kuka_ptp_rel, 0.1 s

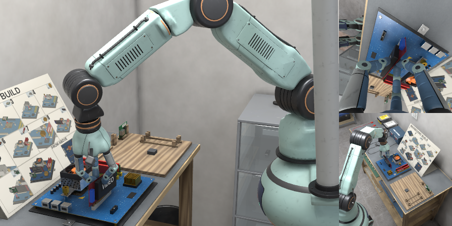R joints -36 38 82 -16 62 50, 460 292 93, 1 -20 -98, 99 -10 3, 8, tips 0 -21 146, 6 5 146, -3 6 142. Torso joints 283. Base. Camera 3 1193 605, 27 -91 -32, -96 -28 0

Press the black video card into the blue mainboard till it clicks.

PTP_REL {A1 -0.19, A2 0.30, A3 -0.71, A4 -0.38, A5 1.04, A6 0.28}
GRIP(25.5)
